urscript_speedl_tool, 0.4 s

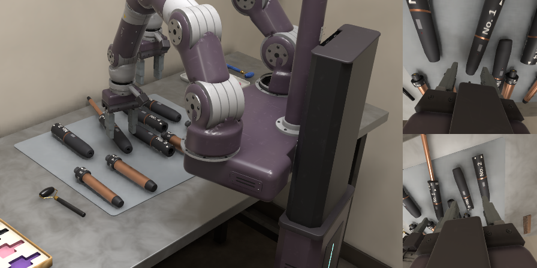R -93 821 1789, 1 100 0, 74 -1 67, 56. L -152 899 1597, 0 100 0, 85 0 53, 56. Base. Camera 1814, 4 49 87, 100 -7 0

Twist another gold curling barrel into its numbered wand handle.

speedl(in_tool([-0.049, -0.255, 0.070, 0.00, 0.00, 0.00]), a=5) # right
rq_move(102) # right
speedl(in_tool([-0.143, -0.188, -0.054, 0.00, -0.01, -1.43]), a=5) # left
rq_move(104) # left
set_base([0.000, 0.000, 0.000])
